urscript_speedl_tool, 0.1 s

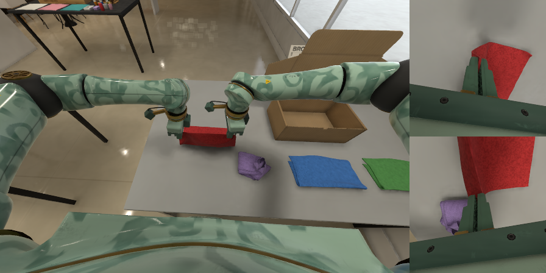R 98 441 306, 0 100 1, -3 -1 100, 3. L -103 456 312, -8 100 1, 6 0 100, 2. Base. Head 3 56. Camera 578, 0 83 56, 100 0 0

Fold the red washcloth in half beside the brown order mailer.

speedl(in_tool([-0.001, -0.007, 0.006, 0.00, 0.00, 0.00]), a=5) # right
rq_move(255) # right
speedl(in_tool([0.002, -0.003, 0.003, 0.00, 0.00, 0.00]), a=5) # left
rq_move(255) # left
set_base([0.000, 0.000, 0.00])
set_head([0.00, 0.00])
